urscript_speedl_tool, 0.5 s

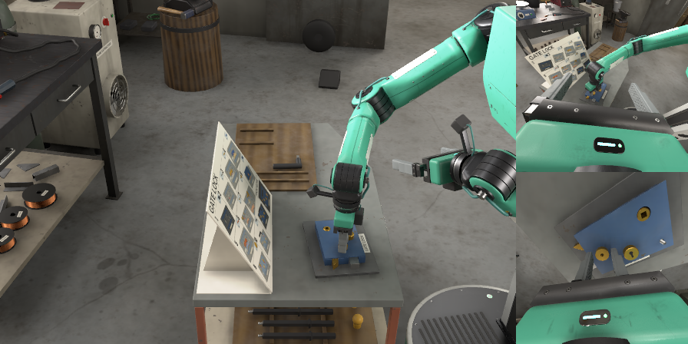R 210 1092 1289, 0 100 0, 23 0 97, 34. L 326 703 1092, -40 37 84, 91 4 41, 110. Base. Camera 1152, -1 56 83, 100 1 0

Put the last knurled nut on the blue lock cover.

speedl(in_tool([-0.102, 0.150, -0.068, 0.61, 0.09, -0.20]), a=5) # right
rq_move(162) # right
speedl(in_tool([0.001, 0.001, 0.000, 0.00, 0.00, 0.00]), a=5) # left
rq_move(0) # left
set_base([0.000, 0.000, 0.000])
